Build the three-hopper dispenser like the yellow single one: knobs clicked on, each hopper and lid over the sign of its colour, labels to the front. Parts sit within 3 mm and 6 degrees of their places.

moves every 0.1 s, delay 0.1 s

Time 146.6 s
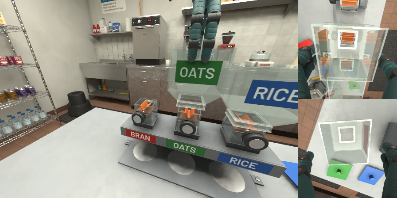C522 R654542245500600500402500478126t500425646i512574647m488574647e632450182 L526500315500600499534500594105t500563646i512441647m488441647e460446280 E500523

L502513499
L501511499
L500508500
L500507500
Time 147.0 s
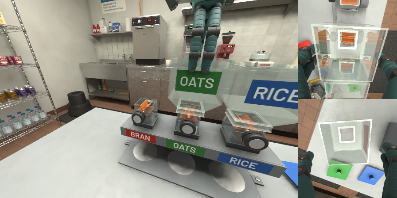C522 R654542245500600500402500478126t500425646i512574647m488574647e632450182 L527505314499600500534500594105t500563646i512441647m488441647e461448280 E500523

L500505500
L500503500
hold
hold
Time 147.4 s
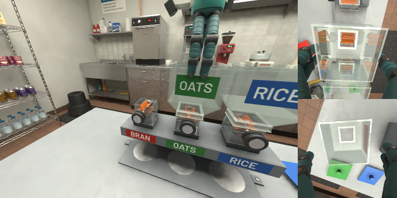C522 R654542245500600500402500478126t500425646i512574647m488574647e632450182 L527507314499600500534500594105t500563646i512441647m488441647e460449281 E500523

L500500500
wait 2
R500509498 L500500499t500491501i500508501m500507501
R501519495501499501500t500504500i500496500m500496500 Lt500501500i500500501m500500501
R501522496t500503501i500498501m500497501 L500499500t500501500i500498500m500498500
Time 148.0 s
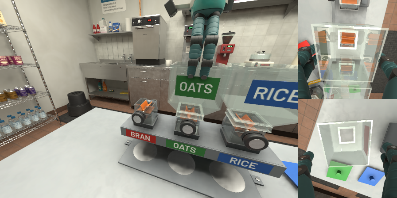C522 R654545245500600500403500478126t500425646i512574647m488574647e633450182 L527508314499600500534500594106t500564646i512441647m488441647e460450281 E500523

R501519499t500507503i500495502m500495502 L500496500t500502500i500497500m500497500
R500515500t500506499i500494499m500495499 L500491500t500503500i500497500m500497500
R500510500500500499500t500509499i500491499m500491499e501496509 L500486500t500507500i500492500m500493500
Rt500507498i500492498m500492498 L500480500t500507500i500490500m500491500
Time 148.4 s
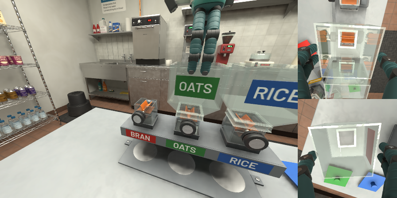C522 R655553244499600500403499477116t500433647i512566648m488566648e634450186 L527505314500600500534500594114t500567645i512437647m488436647e460449280 E500523

R500501500t500507499i500491499m500491499 L496476499500499500500t500499501i500505500m500504500
R500500500t500500501i500500501m500500501 L478482495500496500500t500484500i500512500m500511500
R500499500t500507503i500496502m500496502 L458492490500492500500t500485500
R499494500t500514504i500490503m500491503 L446504486500491499500t500490499i500511499m500510499
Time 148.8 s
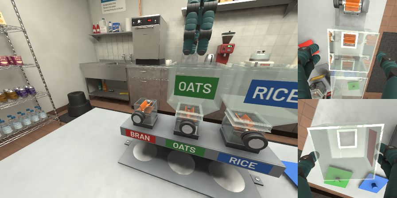C522 R655554244500600500403500477109t500436646i512562647m488562647e634449188 L520497313499600501530500595104t500561646i512440647m488440647e456444280 E500523

R499489500m500490502 L444513484499492500500t500496499i500511499m500510499e437497500
R500481500t500516501i500485501m500486501 L446522483499492500500t500496500i500512500m500511500
R499475503500499500500 L449528481499492500500t500495500i500513500m500512500
R489474515500496500500 L450533481499493500500t500493500i500513500m500512500
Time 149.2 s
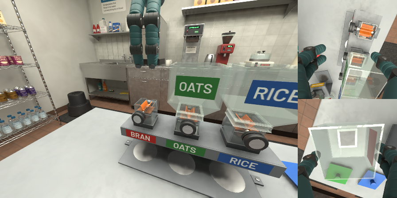C522 R655547244500600501403500477105t500438647i512560648m488560648e633449185 L497504306500600501518499598084t500554646i512453646m488452647e429442280 E500523

R478476530500492500500i500487501 L450534482499493501500t500491500i500512500m500512500
R470478540500490500500 L450534483499493501500t500491500i500512500m500512500
R466480543500491500500 L451533483500493500500t500491500i500505500m500511500
R463481542500491500500 L451533482500493500500t500491500i500505500m500505500
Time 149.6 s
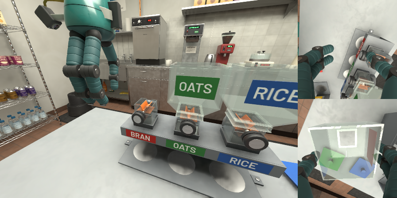C522 R644537258500600501406500466105t500438647i512560647m488560647e633448188 L475519298500600500507500600060t500544646i512468646m488467647e407448276 E500523

R461482539500491500500 L451533482499493500500t500489500i500503500m500504500e459510476
R457483536500492501500 L453534482499493500500t500496500i500501500m500501500
R454483532500492501500 L455534482500493500500t500496499i500504499m500505499
R450483525500492500500 L461531484500493500500t500496500i500501500m500501500
